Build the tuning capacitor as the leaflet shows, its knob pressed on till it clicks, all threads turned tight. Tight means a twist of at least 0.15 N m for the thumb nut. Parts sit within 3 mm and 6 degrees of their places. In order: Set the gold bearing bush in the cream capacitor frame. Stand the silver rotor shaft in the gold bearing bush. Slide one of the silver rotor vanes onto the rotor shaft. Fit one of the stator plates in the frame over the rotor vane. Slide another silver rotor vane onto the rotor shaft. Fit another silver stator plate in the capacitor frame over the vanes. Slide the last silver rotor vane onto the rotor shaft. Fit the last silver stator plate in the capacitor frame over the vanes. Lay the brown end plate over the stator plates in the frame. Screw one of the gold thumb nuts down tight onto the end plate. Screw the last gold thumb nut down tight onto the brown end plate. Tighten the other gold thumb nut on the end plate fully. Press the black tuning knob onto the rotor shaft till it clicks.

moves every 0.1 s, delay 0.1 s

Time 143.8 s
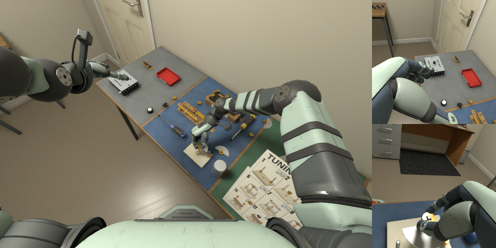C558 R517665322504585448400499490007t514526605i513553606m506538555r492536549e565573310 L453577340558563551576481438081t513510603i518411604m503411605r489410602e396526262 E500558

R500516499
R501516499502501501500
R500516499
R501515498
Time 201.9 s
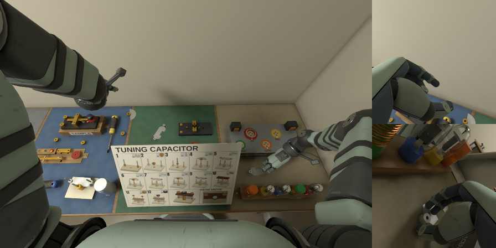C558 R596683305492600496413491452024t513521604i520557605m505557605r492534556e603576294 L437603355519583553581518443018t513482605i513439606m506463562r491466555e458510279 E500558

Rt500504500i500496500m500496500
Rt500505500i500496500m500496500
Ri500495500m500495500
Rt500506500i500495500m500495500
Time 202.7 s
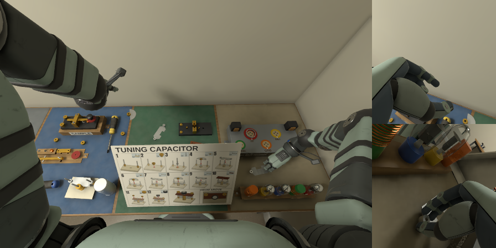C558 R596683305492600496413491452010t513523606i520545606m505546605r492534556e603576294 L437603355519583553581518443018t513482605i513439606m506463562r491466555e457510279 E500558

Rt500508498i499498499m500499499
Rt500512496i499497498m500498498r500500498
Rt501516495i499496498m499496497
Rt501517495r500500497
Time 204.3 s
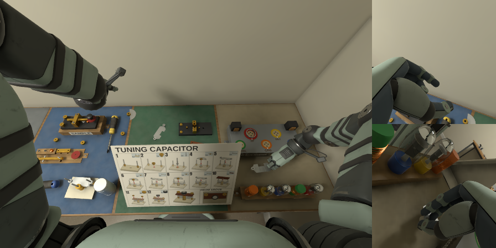C558 R595674304492600496413491452005t513527605i520543606m504545605r492535548e603567293 L437603355519583553581518443018t513482605i513439606m506463562r491466555e457510279 E500558

Rr500501499
R497497500499502499500
R491489503496508497500
R484482507493513496500
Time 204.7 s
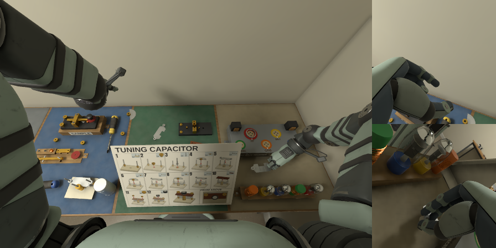C558 R595673305492600494412491454005t513527605i520543606m504545605r492536547e603565293 L437603355519583553581518443018t513482605i513439606m506463562r491466555e457510279 E500558

R481478509491516496500
R480478509490517497500
R480480509489517498500
R480481509489517498500
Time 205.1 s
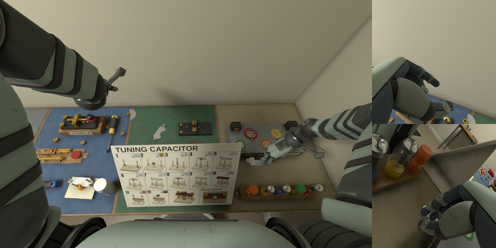C558 R588665308495598483403491476005t513527605i520543606m504545605r492536547e603559292 L437603355519583553581518443018t513482605i513439606m506463562r491466555e457510279 E500558

R480482510490517499500
R479483510490517499500
R477486510489517500500
R476489512489517501500t500513496i498493497
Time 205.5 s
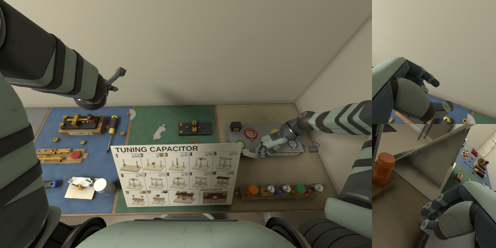C558 R579658312491595469400491502005t513527605i520543606m504545605r492536547e605556290 L437603355519583553581518443018t513482605i513439606m506463562r491466555e457510279 E500558

R476494512490517502500
R475498512490517502500
R475502511490517502500
R475504512490517503500
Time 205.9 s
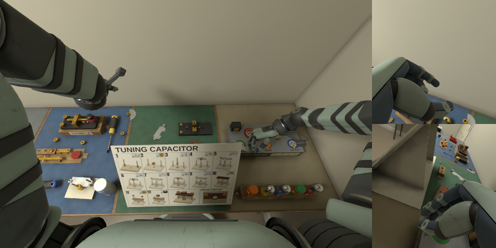C558 R569656317480589458404491527005t512527605i520543605m504545605r492536547e606561289 L437603355519583553581518443018t513482605i513439606m506463562r491466555e457510279 E500558

R475506511490517504500
R479506510492515504500
R488504505496509503500
R495501501499504501500
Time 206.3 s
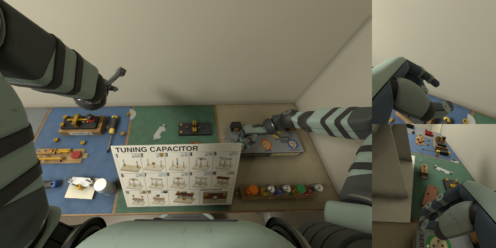C558 R560658322466582453413492548005t512527605i520543605m504545605r492536547e607568289 L437603355519583553581518443018t513482605i513439606m506463562r491466555e457510279 E500558

hold
hold
B500501502
B501506508
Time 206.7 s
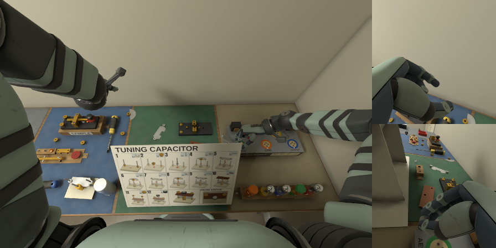C558 R559659322465581453414492550005t512527605i520543605m504545605r492536547e607568289 L437603355519583553581518443018t513482605i513439606m506463562r491466555e457510279 E500558

B503514518
R497498499 B505524530
B506534541
B507543552
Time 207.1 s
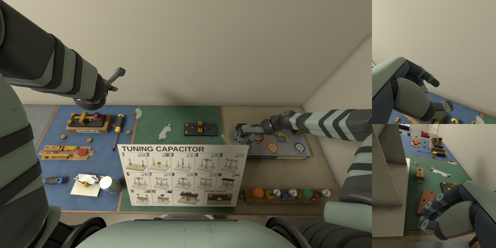C558 R558659323465581453414491550005t512527605i520543605m504545605r492536547e602568292 L436603355519583553581518444018t513482605i513439606m506463562r491466555e451510279 E500558

B508549561
B508555569
B508560574
B509564579
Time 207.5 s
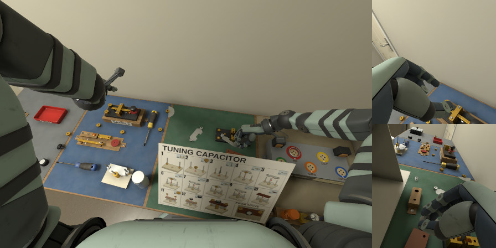C558 R559658322465581453414492550005t512527605i520543605m504545605r492536547e602567292 L437603354519583553581517443018t513482605i513439606m506463562r491466555e452510277 E500558

B509566582
B509566582
B509566581
B509564579
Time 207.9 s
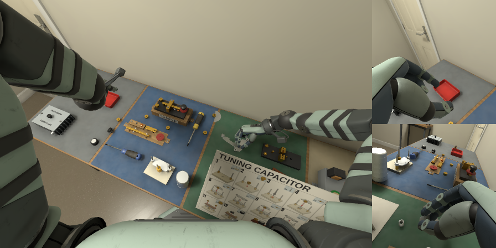C558 R559658322465581453414492550005t512527605i520543605m504545605r492536547e602567292 L437603354519583553581517443018t513482605i513439606m506463562r491466555e452510277 E500558

B508559574
B508554568
B507547560
B507541551
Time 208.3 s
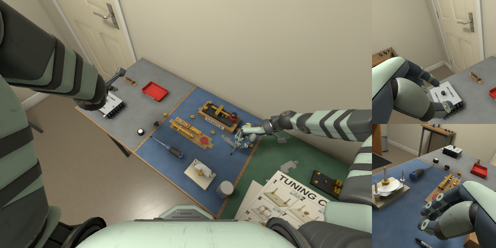C558 R560658322465581453414492550005t512527605i520543605m504545605r492536547e605567291 L438603354520583553581517443018t513482605i513439606m506463562r491466555e455510277 E500558

B506533541
B504523529
Rt501513496i498492496m501495498 B502514518
hold
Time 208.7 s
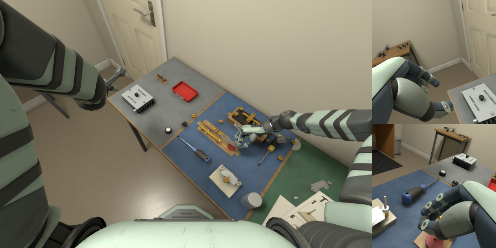C558 R560658322466581453414492550005t512527605i520543605m504545605r492536547e609567289 L438604354520583553581517443018t513482605i513439606m506463562r491466555e459510278 E500558

hold
hold
hold
hold
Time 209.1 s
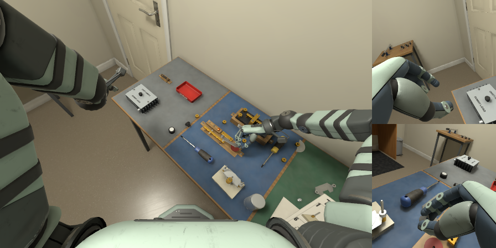C558 R559659322465581453414491550005t512526605i520543605m506545605r492536547e607568289 L437603355519583553580518443018t513482605i513439606m506463562r491466555e457510279 E500558

hold
hold
hold
hold
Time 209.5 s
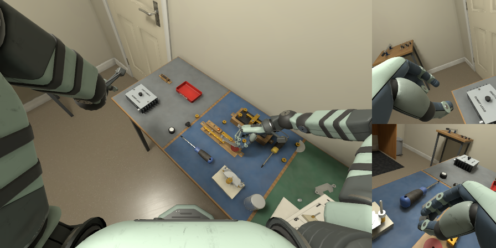C558 R559658322465581453414492550005t512526605i520543605m506545605r492536547e608568289 L437603355519583553581517443018t513482605i513439606m506463562r491466555e458510279 E500558

Rt502514496i498493497
hold
R497498498501505498500
R495497498502513496500
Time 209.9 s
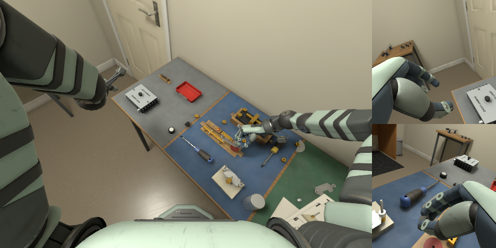C558 R559659322465581454414492550005t512526605i520543605m506545605r492536547e608567288 L437603355519583553581518443018t513482605i513439606m506463562r491466555e457510279 E500558

R494495497502518495500
R494495496502519494500
R495495496502518494500
R494495497502518494500
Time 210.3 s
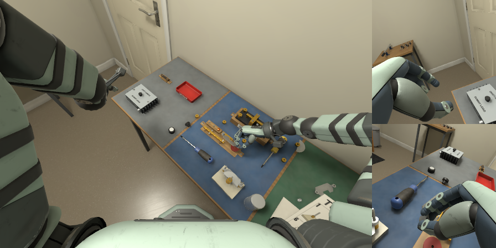C558 R557657322461585465428496570005t512526605i520543605m506545605r492536547e613562282 L437603355519583553581518443018t513482605i513439606m506463562r491466555e457510279 E500558

R494494498501519494500t503514496m499494497
R494494498501519494500
R496494497501519495500
R496493497500518495500
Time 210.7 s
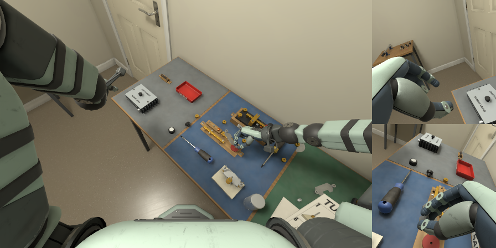C558 R555655321461589477449500586005t513526605i520543605m506545605r492536547e616558277 L437603355519583553581518443018t513482605i513439606m506463562r491466555e457510279 E500558

R497492497500518495500
R498492497500519494500
R498493497499519495500
R498493496499519495500e500495499
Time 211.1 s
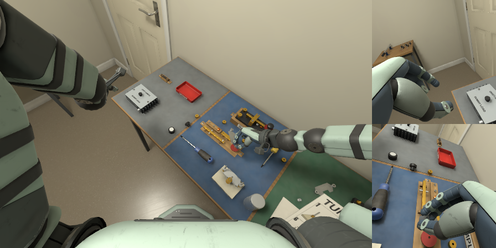C558 R554653321462592486471503596005t513526605i520543605m505545605r492536547e617556275 L437603355519583553581518443018t513482605i513439606m506463562r491466555e457510279 E500558

R498493495499519495500
R498493494499519495500
R497495494499519496500
R496497493499519496500
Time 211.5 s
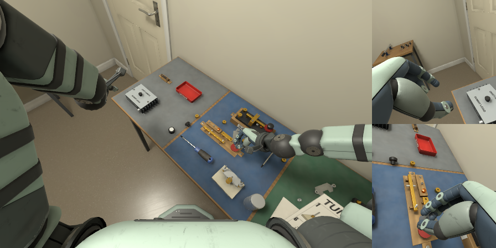C558 R554650319466594495502506600005t514526605i520543605m505545605r492536547e615553277 L437603355519583553581518443018t513482605i513439606m506463562r491466555e457510279 E500558

R496498492498519496500
R495498492498519496500
R495498493498519496500
R494499493499518496500
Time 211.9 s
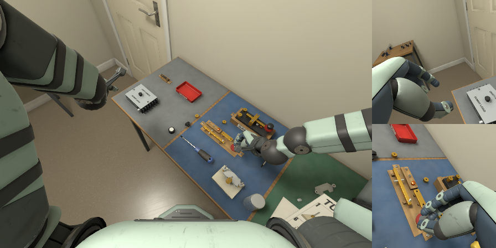C558 R553650317471596501529508595005t514526605i520543605m505545605r492536547e599545291 L437603355519583553581518443018t513482605i513439606m506463562r491466555e457510279 E500558

R494499493499519497500
R494499493498520497500
R495499493498520497500
R496500493499520497500
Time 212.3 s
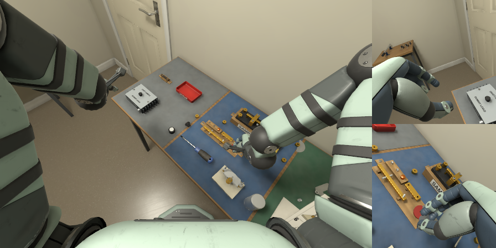C558 R551650314477597505553508584005t514526605i520543605m505545605r492536547e568541303 L438603355519583553581518443018t513482605i513439606m506463562r491466555e458510279 E500558

R496501493499520497500
R496501493498521497500
R496501493498521498500
R495501493498520498500
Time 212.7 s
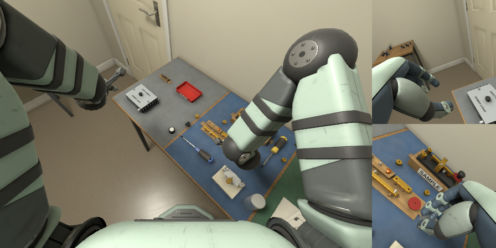C558 R550650312483598508575507566005t514526605i520543605m505545605r492536547e550542305 L438603355519583553581518443018t513482605i513439606m506463562r491466555e458510279 E500558

R495501493498519498500
R496501493498519497500
R496502493498520497500
R495502493498520498500
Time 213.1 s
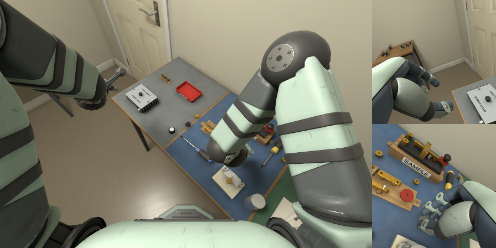C558 R548651310489599509589506546005t514526605i520543605m505545605r492536547e544542304 L438603355519583553581517443018t513482605i513439606m506463562r491466555e458510279 E500558

R496503493498519498500
R496503494498519498500
R496503494498519498500
R496502494498519498500e500509503
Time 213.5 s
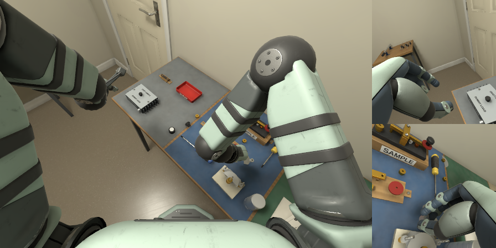C558 R546652307495599509599503515005t514526605i520543605m505545605r492536547e541545304 L438603355519583553581517443018t513482605i513439606m506463562r491466555e458510279 E500558

R496503494498519498500e502510504
R497504495498519498500
R497505495497519497500
R497505495497519497500
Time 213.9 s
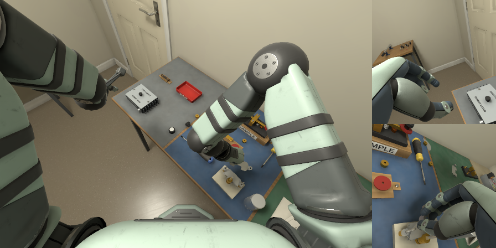C558 R545654305501600506599500488005t514526605i520543605m505545605r492536547e541549306 L438603355519583553581517443018t513482605i513439606m506463562r491466555e458510279 E500558

R497505496498519498500
R499505497498519498500
R500509498498515498500
R500515499498510499500t501514496i498494498m499493497
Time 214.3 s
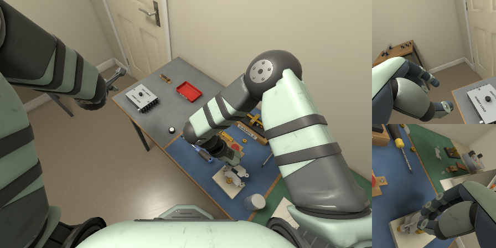C558 R544656304505600502593496464005t514526605i520543605m505545605r492536547e542552307 L438603355519583553581517443018t513482605i513439606m506463562r491466555e458510279 E500558

R500514499499505500500
hold
hold
Rt501513496i497492497m500493496
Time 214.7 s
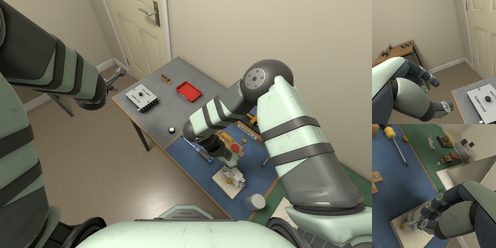C558 R544660304506600500589494456005t514527605i521544606m505545605r492536547e542557308 L438603355519583553581517443018t513482605i513439606m506463562r491466555e458510278 E500558

hold
hold
R501500499
hold
